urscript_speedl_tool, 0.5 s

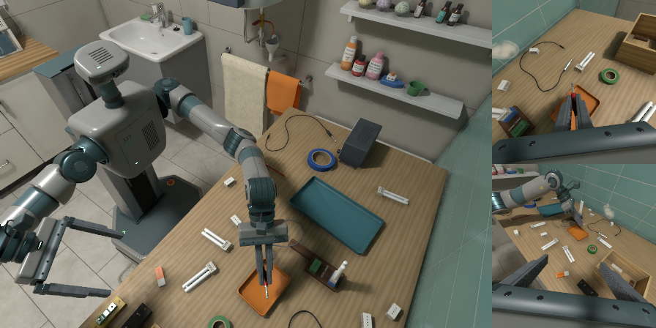R -325 646 244, 76 65 6, 8 1 -100, 128. L 50 788 251, 6 80 -60, -99 -1 -10, 11. Base. Camera 884, 0 76 65, 100 0 0

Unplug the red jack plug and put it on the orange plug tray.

speedl(in_tool([0.000, 0.000, 0.000, 0.00, 0.00, 0.00]), a=5) # right
rq_move(0) # right
speedl(in_tool([-0.070, -0.011, 0.076, 0.01, -0.02, 0.00]), a=5) # left
rq_move(254) # left
set_base([0.000, 0.000, 0.000])
